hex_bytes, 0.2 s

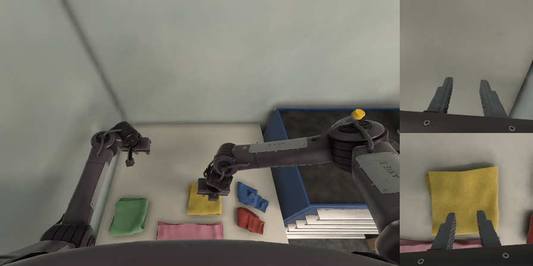R 37 748 233, -10 99 6, 99 11 -2, 30. L -257 730 414, 0 98 21, -100 -1 1, 39. Base. Head 0 54. Camera 1642, 0 82 58, 100 0 0

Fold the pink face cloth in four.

6AF75581D7B37C37E3A948048057FE800800800A56800800800800800
